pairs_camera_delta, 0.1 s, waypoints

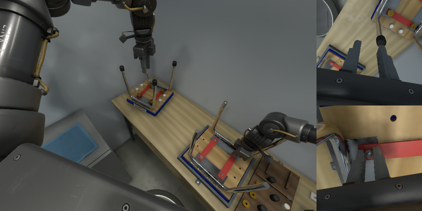R 417 263 677, 0 65 76, -63 59 -50, 15. L -58 -177 601, 1 65 76, 34 -72 61, 29. Base. Camera 753, 0 -65 -76

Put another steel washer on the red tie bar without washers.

R: position x=+0 y=+0 z=+0 grip=+11 | L: position x=-1 y=+0 z=+0 rotation rx=+0.6 ry=-0.2 rz=+0.2 | base forward=+0 left=+0 turn_left=+0.0
